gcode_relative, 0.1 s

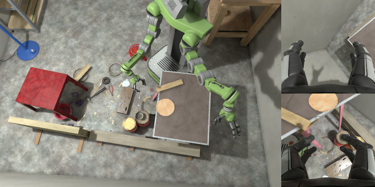R 519 89 578, -6 66 -75, 100 10 0, 69, tips 18 -43 145, 18 42 144, -18 42 145, -18 -42 145. L 403 803 1030, 33 53 -78, -7 -81 -58, 126, tips 18 74 147, 18 -74 147, -18 -74 147, -18 74 147. Camera 861 624 2246, -17 -28 -95, -74 67 -6

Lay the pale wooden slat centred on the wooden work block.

T1 G91 G1 X-14.7 Y10.4 Z0.4 A-0.2 B-0.1 C4.8 S69.1
